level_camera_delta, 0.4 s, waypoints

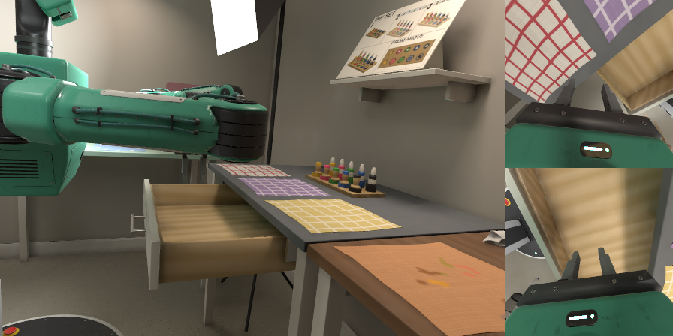R -153 199 908, 2 100 1, 95 -3 31, 36. L -88 143 1242, 0 100 0, -53 0 -85, 52. Base. Camera 1040, 1 17 99, 100 -8 0

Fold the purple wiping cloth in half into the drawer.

R589490523500502501504 L548508482500530500499 B500500500
